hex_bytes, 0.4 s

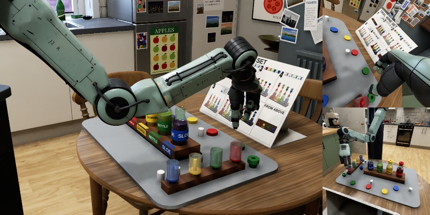R 244 425 1039, 0 100 0, 48 0 88, 50, tips 19 22 149, 31 91 150, 8 91 150, -13 48 79. Base. Camera 576, 0 35 94, 100 0 0

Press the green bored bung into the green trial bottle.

54A6E1AB5800800800908800800800800800800800800800800800800800800800
